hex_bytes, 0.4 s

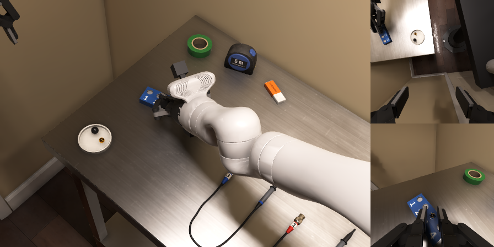R 14 757 568, -34 61 72, 90 0 43, 20. L -312 582 526, 13 99 -1, -74 9 -67, 85. Camera 796, 5 83 55, 100 -6 0

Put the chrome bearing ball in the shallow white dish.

8067FE8067F680A7F4E6A800800800800800800000
